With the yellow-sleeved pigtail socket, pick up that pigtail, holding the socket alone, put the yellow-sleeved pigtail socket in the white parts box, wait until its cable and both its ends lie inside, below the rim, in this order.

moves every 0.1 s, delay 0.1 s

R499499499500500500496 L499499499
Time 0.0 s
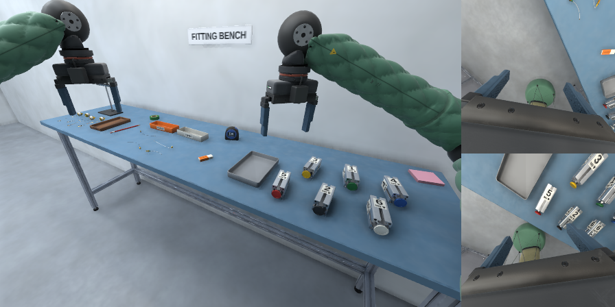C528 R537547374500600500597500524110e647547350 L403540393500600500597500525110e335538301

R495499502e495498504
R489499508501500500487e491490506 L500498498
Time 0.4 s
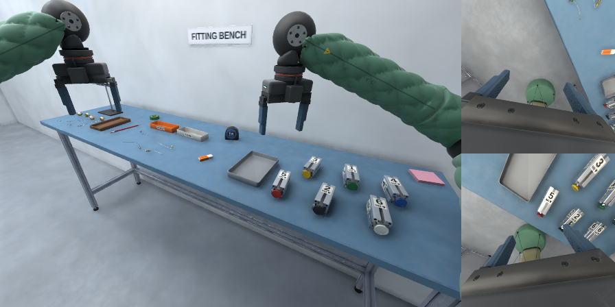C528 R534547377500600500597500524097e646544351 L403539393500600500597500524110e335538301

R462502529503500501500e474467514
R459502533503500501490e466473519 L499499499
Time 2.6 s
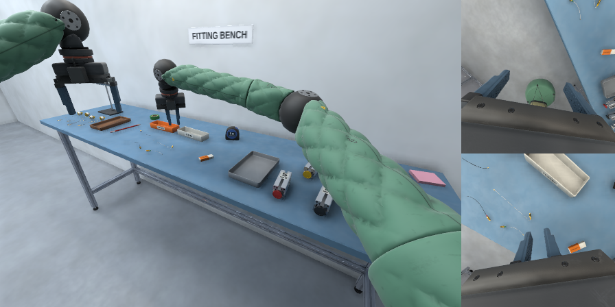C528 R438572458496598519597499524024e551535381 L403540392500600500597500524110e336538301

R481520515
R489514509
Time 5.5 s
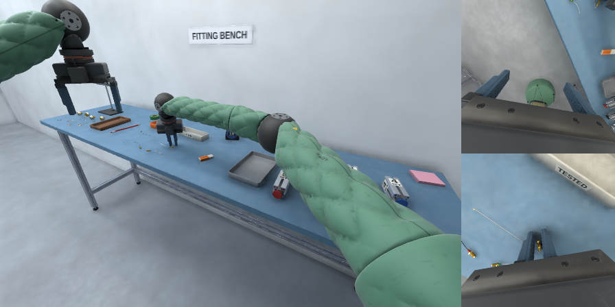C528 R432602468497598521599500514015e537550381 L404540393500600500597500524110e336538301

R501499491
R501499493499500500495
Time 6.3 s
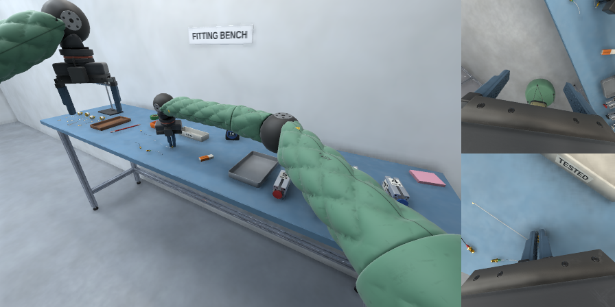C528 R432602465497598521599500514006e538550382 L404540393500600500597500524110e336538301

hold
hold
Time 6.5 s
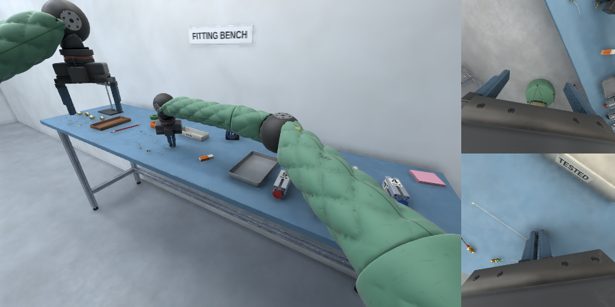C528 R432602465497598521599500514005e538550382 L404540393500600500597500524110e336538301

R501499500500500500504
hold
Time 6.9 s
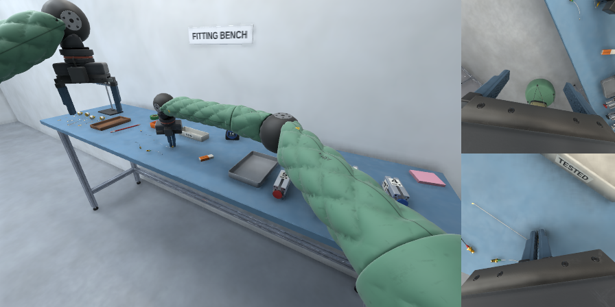C528 R432602465497598521599500514005e538550382 L404540393500600500597500524110e336538301

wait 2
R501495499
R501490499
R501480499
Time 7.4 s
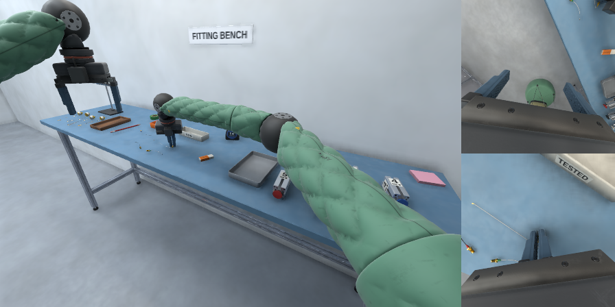C528 R432602465497598521599500514005e538550381 L404540393500600500597500524110e336538301

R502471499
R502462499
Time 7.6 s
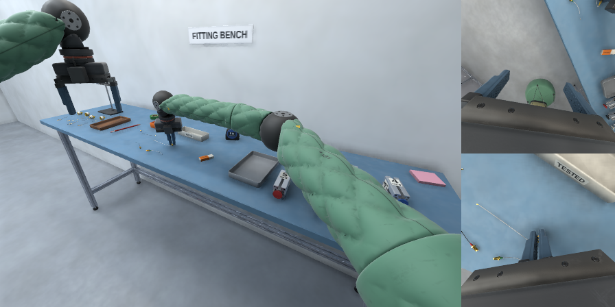C528 R432599465497598521599500514006e538548381 L404540392500600500597500524110e336537301

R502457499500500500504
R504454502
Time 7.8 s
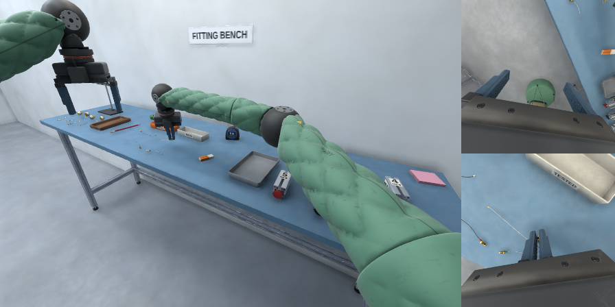C528 R432591465497598521599500514006e538544381 L404540392500600500597500524110e336537301

R508456506
R514460512500501500500
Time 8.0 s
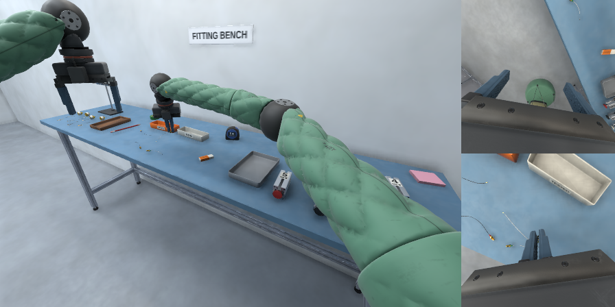C528 R432581466497598521599500514005e537539380 L404540392500600500597500524110e336538301

R520468517
R527476523500502500500
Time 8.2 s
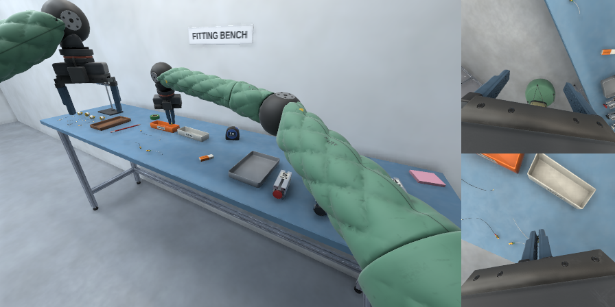C528 R435572469498598521599500513005e536535380 L404540393500600500597500524110e336538301

R532483528
R534491529500502500500
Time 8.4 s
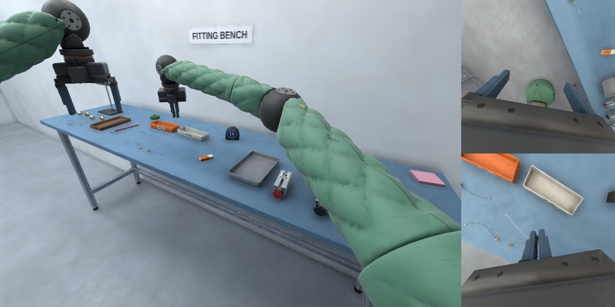C528 R440567474498598520599500512005e536532379 L404540393500600500597500524110e336538301

R532496528501502500500
R528498524501502500500
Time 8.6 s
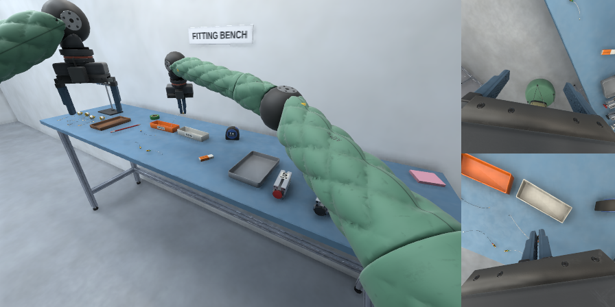C528 R447565480498598520599500511005e536532379 L404540393500600500597500524110e336538301

R525498520
R519498514500501500500
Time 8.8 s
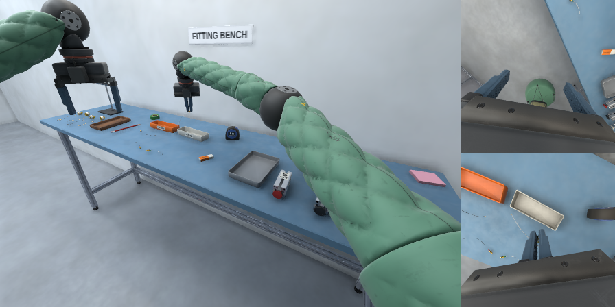C528 R453565486498598520600500510005e536532379 L404540392500600500597500524110e336538301

R514499509
R508499504
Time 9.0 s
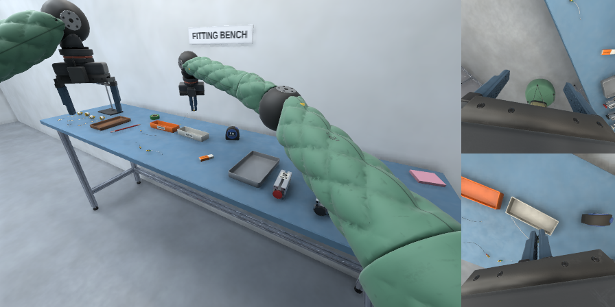C528 R457565490498598520600500509005e535532379 L404540392500600500597500524110e336538301

R505499501
R503498499501501500500
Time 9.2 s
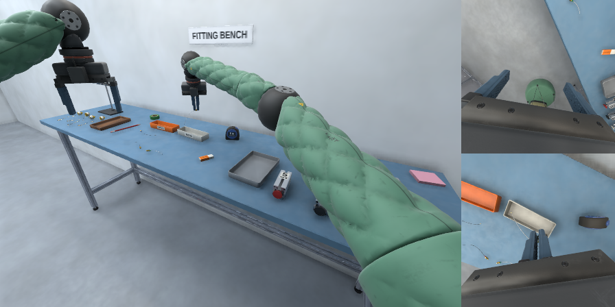C528 R459565492498598520600500509005e535532379 L404540392500600500597500524110e336538301

hold
hold
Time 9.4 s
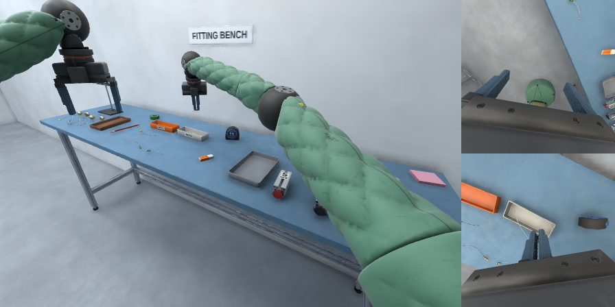C528 R460565492499598521600500508005e535532379 L404540392500600500597500524110e336538301

hold
hold
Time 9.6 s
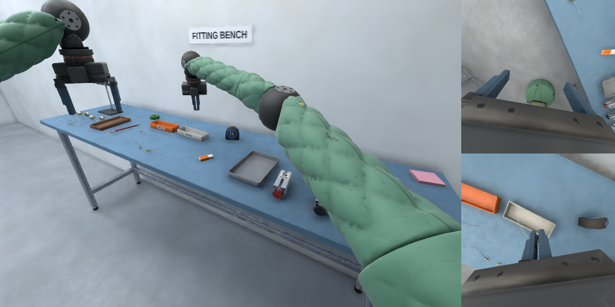C528 R460565492499598521600500508005e535532379 L404540392500600500597500524110e336538301

hold
hold
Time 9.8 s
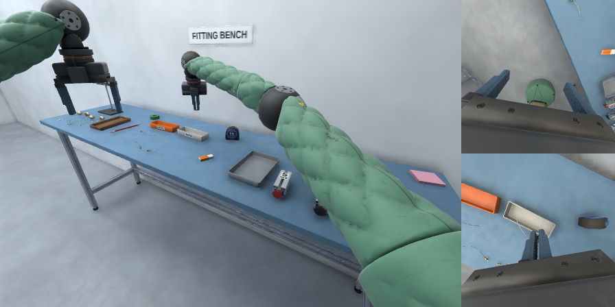C528 R460565492499598521600500508005e535532379 L404540392500600500597500524110e336538301

hold
hold
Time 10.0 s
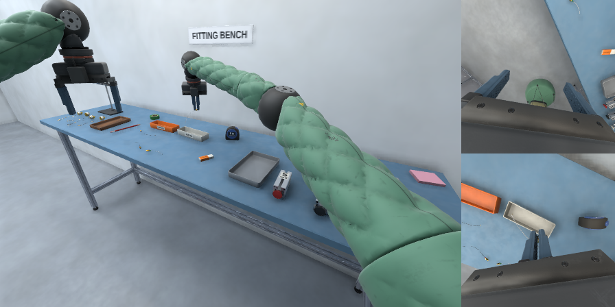C528 R460565492499598521600500508005e535532379 L404540392500600500597500524110e336538301

hold
hold
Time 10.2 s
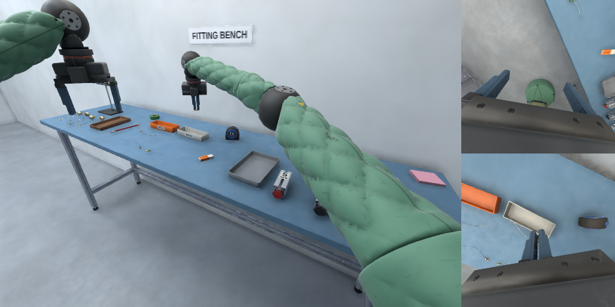C528 R460565492499598521600500508005e535532379 L404540392500600500597500524110e336538301

hold
hold
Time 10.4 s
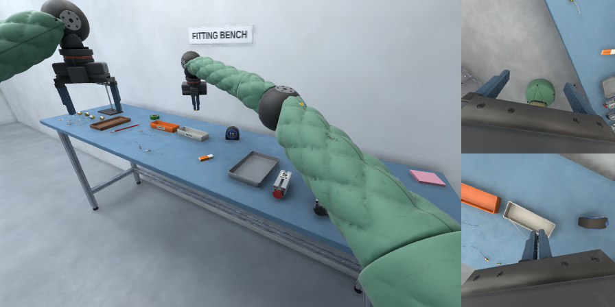C528 R460565492499598521600500508005e535532379 L404540392500600500597500524110e336538301

R501501498500502500500
R500504498500504500500
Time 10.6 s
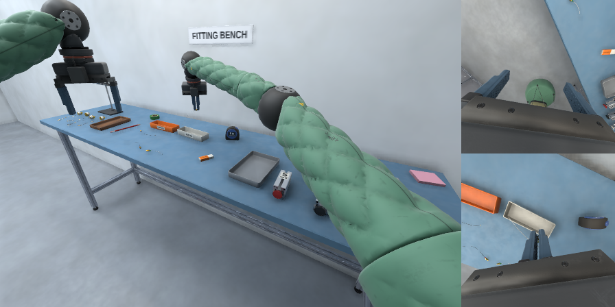C528 R460565492499598521600500508005e535532379 L404540392500600500597500524110e336538301

R500513498500504500500
R501522498
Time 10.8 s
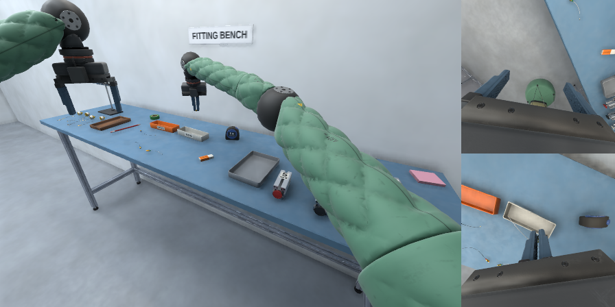C528 R459566492500598521600499505005e534532379 L404540392500600500597500524110e336538301

R503527498500500501500
R504528497500499501500
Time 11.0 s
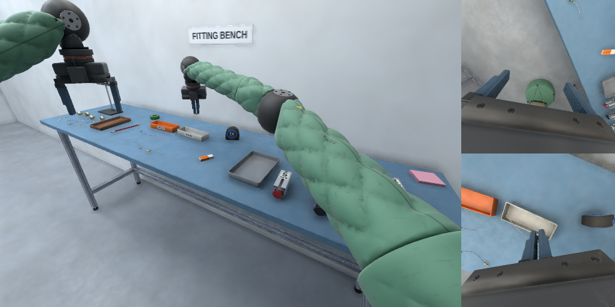C528 R459571492500598521600499503005e535535379 L404540392500600500597500524110e336538301

R506527495500496500500
R507527493500494500500
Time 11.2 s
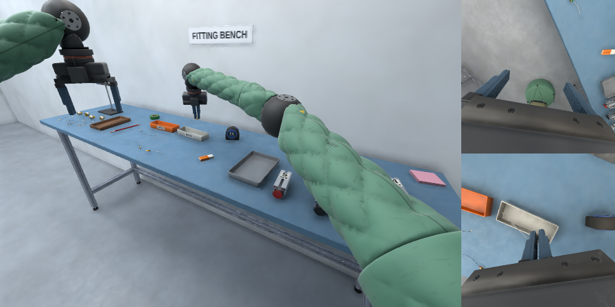C528 R459576492499598521600500503005e538538380 L404540392500600500597500524110e336538301

R508526493500493501500
R508526493500493501500
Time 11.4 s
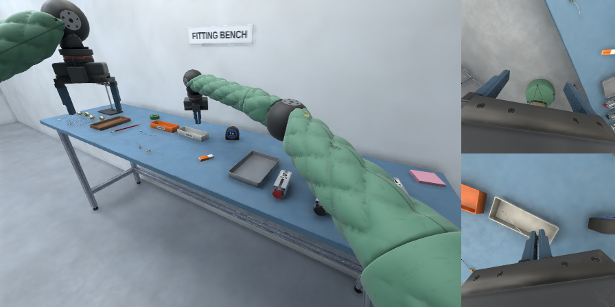C528 R461584491499598521600499508005e543541381 L404540392500600500597500524110e336538301

R507525494500495500500
R505524496500497500500
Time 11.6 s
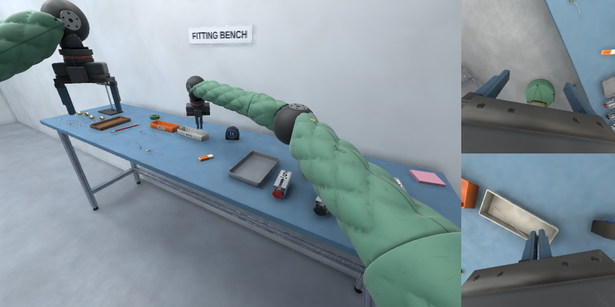C528 R462590489497598521599500514005e548545382 L404540392500600500597500524110e336538301

R503519498500498500500
R502514498
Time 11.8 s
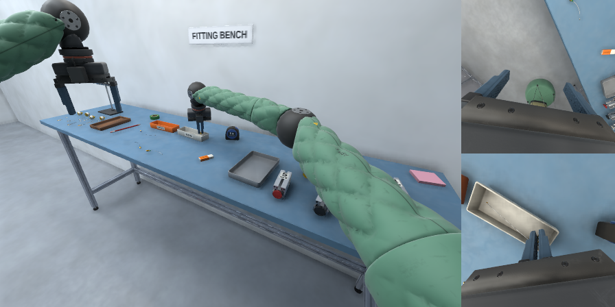C528 R463596489497598521599500516005e551548383 L403540392500600500597500524110e336538301

R502509498
R502504498
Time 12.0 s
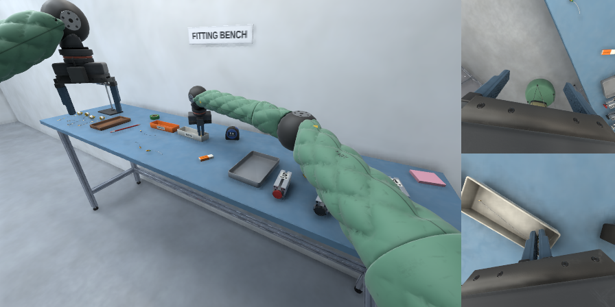C528 R463600489497598521599500517005e551550383 L403540392500600500597500524110e336538301

hold
hold
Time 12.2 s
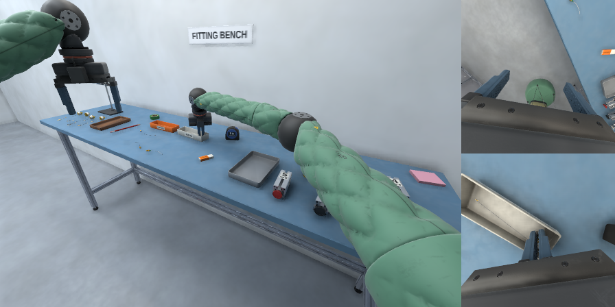C528 R463601488497598521599500517005e552550383 L404540392500600500597500524110e336538301

hold
R501499499
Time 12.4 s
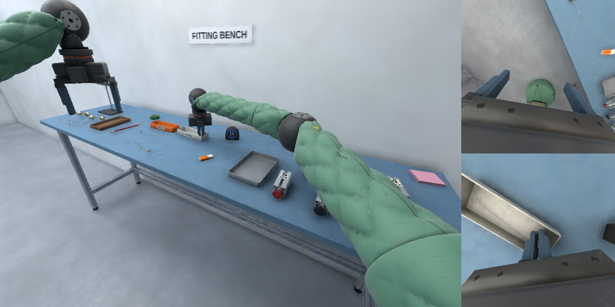C528 R463601488497598521599500517005e552550383 L403540392500600500597500524110e336538301

R501499499500499500514
R501498499500500500508
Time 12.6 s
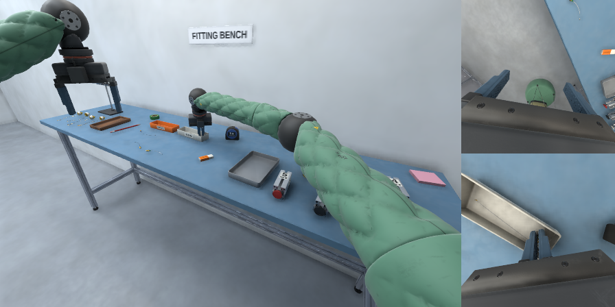C528 R463601489497598521599500517005e552550383 L403540392500600500597500524110e336538301

hold
hold
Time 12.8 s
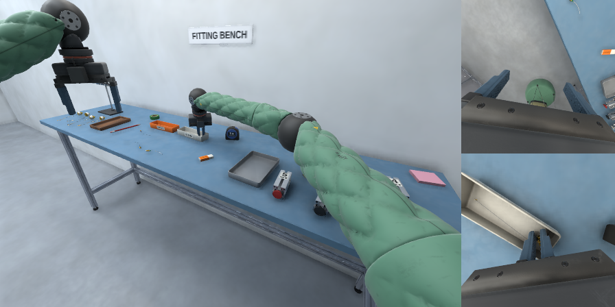C528 R463601489497598521598500517019e551550383 L403540392500600500597500524110e336538301

hold
hold
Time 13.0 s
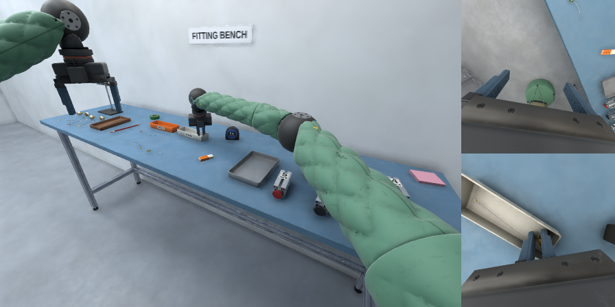C528 R463601489497598521599500517013e551550383 L403540392500600500597500524110e336538301

hold
R502493499
R502486499
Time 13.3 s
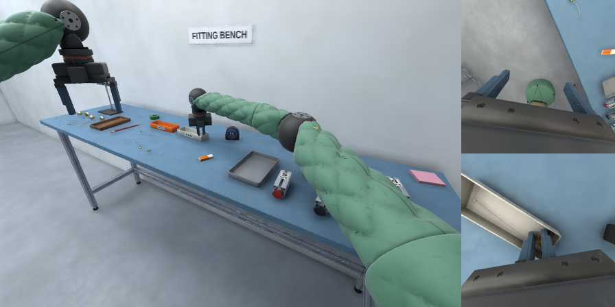C528 R463601489497598521599500517013e551550383 L403540392500600500597500524110e336538301

R501476498
R501467498500499500540
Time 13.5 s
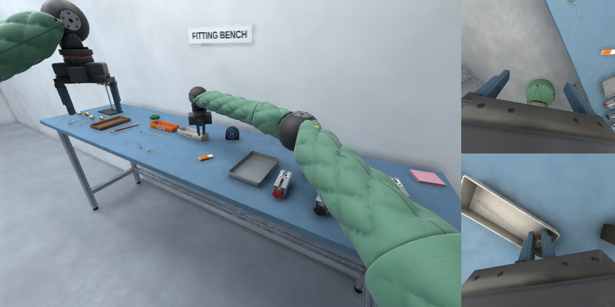C528 R463599489497598521599500517013e551549383 L403540392500600500597500524110e336538301

R501459499500499500540
R501454499500500501540
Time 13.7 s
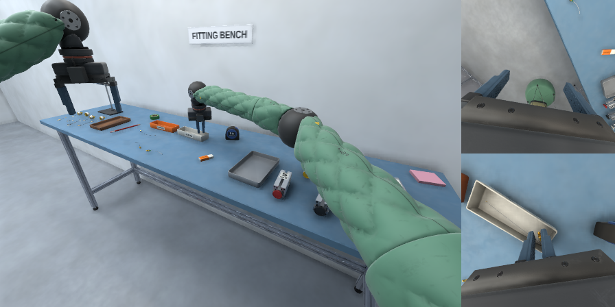C528 R463592488497598521598499518013e551546382 L403540392500600500597500524110e336538301

R500456498500500501540
R502460498500500500540
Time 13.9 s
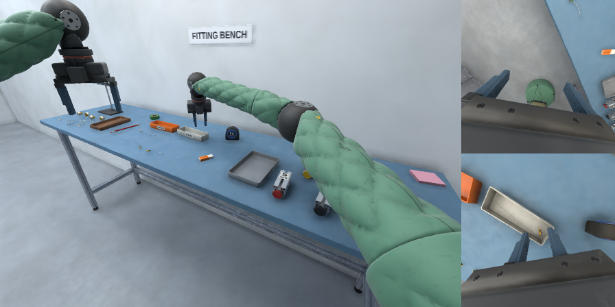C528 R463583489496598521598500518049e550541382 L403540392500600500597500524110e336538301

R502470499500500500540
R502481499500500500522
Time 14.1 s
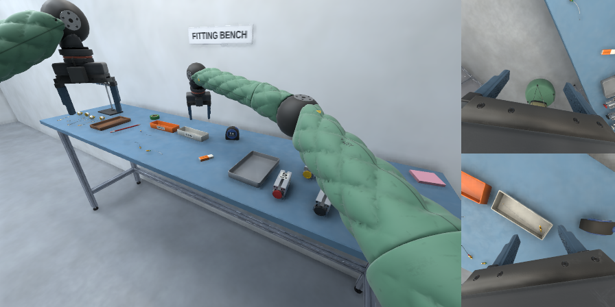C528 R463576488496598521598500518077e549537381 L403540392500600500597500524110e336538301

R501491499
hold
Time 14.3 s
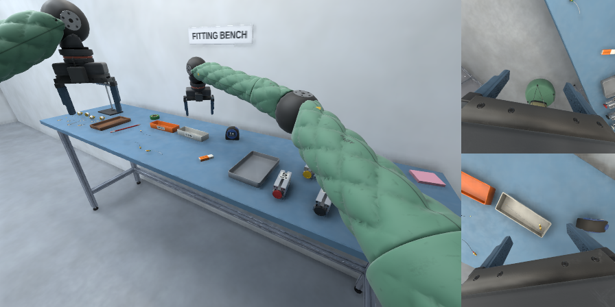C528 R464570489496598521598500518110e548534381 L403540392500600500597500524110e336538301

R501498498
hold
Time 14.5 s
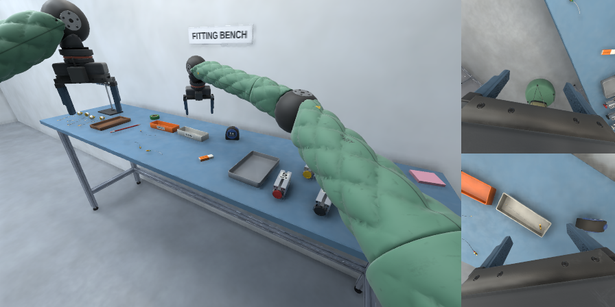C528 R463569489496598521598500518110e547534381 L403540392500600500597500524110e336538301

hold
hold
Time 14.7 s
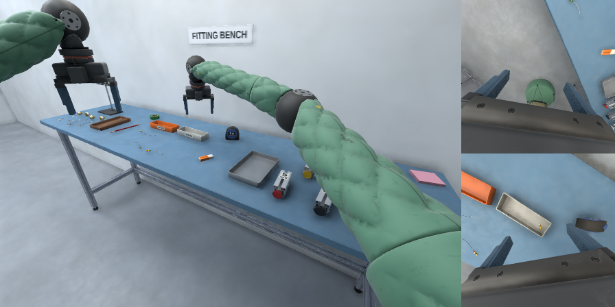C528 R463569488496598521598500518110e547534381 L403540392500600500597500524110e336538301

hold
R501498498
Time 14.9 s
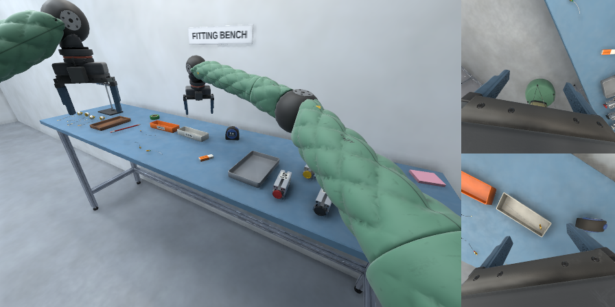C528 R463569488496598521598500518110e547534381 L403540392500600500597500524110e336538301

hold
hold
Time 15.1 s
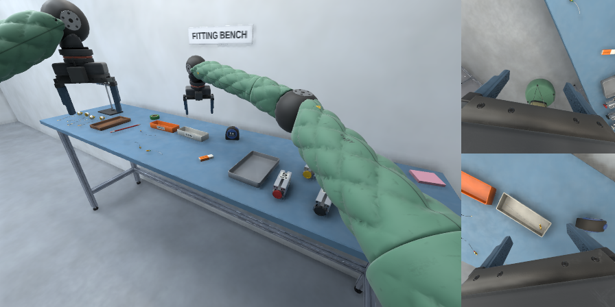C528 R463569488496598521598500518110e547534381 L403540392500600500597500524110e336538301

hold
hold
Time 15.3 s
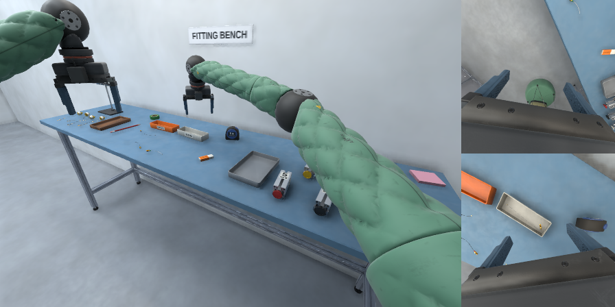C528 R463569488496598521598500518110e547534381 L403540392500600500597500524110e336538301

hold
hold
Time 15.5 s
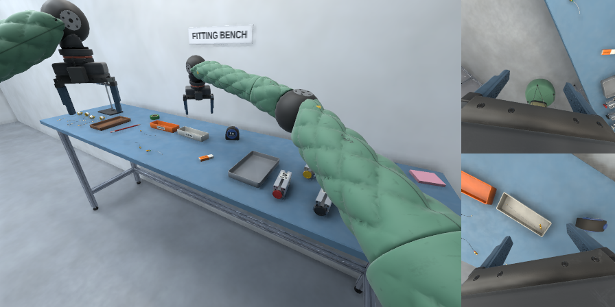C528 R463569488496598521598500518110e547534381 L403540392500600500597500524110e336538301

hold
hold
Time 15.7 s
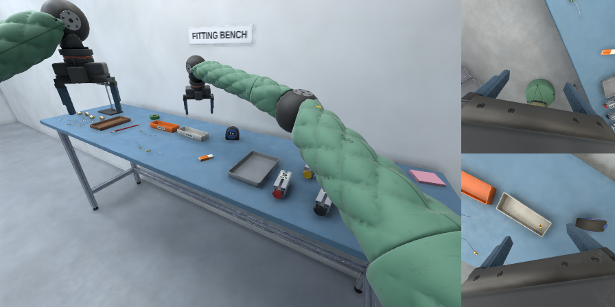C528 R463569488496598521598500518110e547534381 L403540392500600500597500524110e336538301

hold
hold
